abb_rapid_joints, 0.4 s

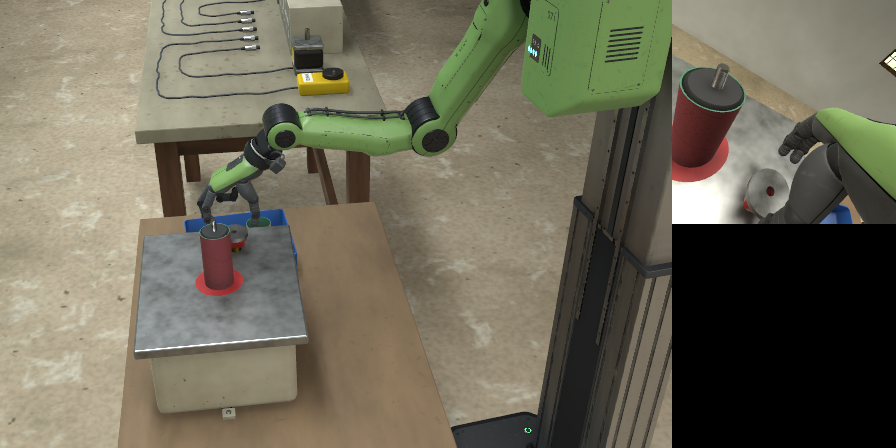R joints 21 10 81 -67 16, 603 -261 260, -1 0 -100, 96 -29 -1, 70, tips 15 4 125, 24 89 126, 6 89 126, -10 40 66. Torso joints 863. Base. Camera 776 1158 1170, -22 -81 -55, -96 26 0
MoveAbsJ [20.9,10.5,81.1,-66.8,16.4], vmax, fine, tool0;
g_MoveTo 69.9;
Set_thumb [15.1,4.5,124.8];
Set_index [24.2,89.3,125.6];
Set_middle [6.0,89.4,125.5];
Set_ring [-9.9,40.3,65.8];
Set_torso [863.0];
Set_base [0.0,0.0,0.0];

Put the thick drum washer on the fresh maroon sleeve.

MoveAbsJ [20.3,10.2,77.0,-61.6,16.0], vmax, fine, tool0;
g_MoveTo 63.0;
Set_thumb [15.1,5.7,124.8];
Set_index [23.5,87.7,125.6];
Set_middle [6.0,87.0,125.6];
Set_ring [-9.9,40.3,66.8];
